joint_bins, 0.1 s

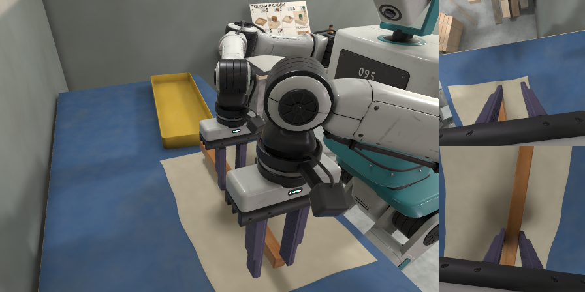R joints 100 8 -94 74 -80 91 -23, 495 3 55, 0 0 -100, 100 -3 0, 32. L joints 107 38 -93 70 -80 101 -58, 554 274 135, 0 0 -100, 100 -1 0, 44. Torso joints 251. Base. Camera 726 496 507, -32 -78 -54, -93 38 0

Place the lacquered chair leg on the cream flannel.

124 129 126 130 125 124 129 1 125 122 127 123 127 125 128 87 128 128 128 128
